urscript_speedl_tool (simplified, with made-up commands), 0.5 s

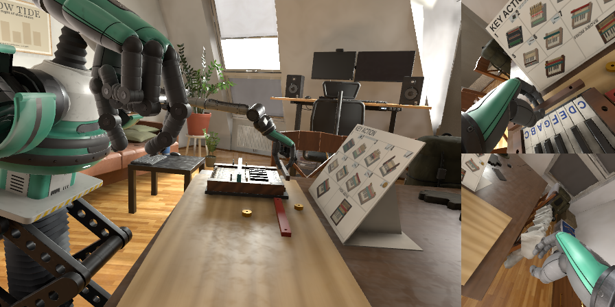R -87 49 290, 1 100 0, 99 -1 -14, 22, tips 15 28 124, 24 65 125, 6 65 125, -10 40 66, -22 39 59. L 208 256 1080, 5 100 0, -100 5 4, 8, tips 15 -36 124, 23 -59 125, 6 -58 125, -10 -43 56, -22 -42 51. Base. Camera 352, 1 20 98, 100 -5 0

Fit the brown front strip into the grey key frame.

right: speedl(in_tool([0.000, 0.000, 0.000, 0.00, 0.00, 0.00]), a=5)
right: rq_move(196)
right: set_thumb([0.000, 0.000, 0.000])
right: set_index([0.000, 0.000, 0.000])
right: set_middle([0.000, 0.000, 0.000])
right: set_ring([0.000, 0.000, 0.000])
right: set_little([0.000, 0.000, 0.000])
left: speedl(in_tool([-0.004, -0.004, 0.022, -0.01, 0.06, 0.06]), a=5)
left: rq_move(255)
left: set_thumb([0.000, 0.000, 0.000])
left: set_index([0.000, 0.000, 0.000])
left: set_middle([0.000, 0.000, 0.000])
left: set_ring([0.000, 0.000, 0.000])
left: set_little([0.000, 0.000, 0.000])
set_base([0.000, 0.000, 0.000])
